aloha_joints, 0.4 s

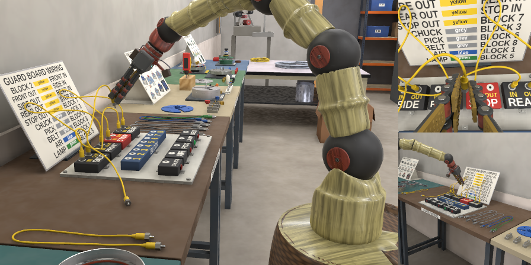R joints 61 18 24 68 38 46 -61, 517 -622 1057, 61 -18 -77, -34 -94 -5, 12. Torso joints 91. Base. Camera 573 812 1322, -22 -94 -27, -97 22 1
[1.066, 0.306, 0.419, 1.190, 0.667, 0.811, -1.065, 0.09, 0.091, 0.000, 0.000, 0.000]

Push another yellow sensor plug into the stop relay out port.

[1.134, 0.385, 0.521, 1.160, 1.100, 0.656, -1.523, 0.00, 0.090, 0.000, 0.000, 0.000]
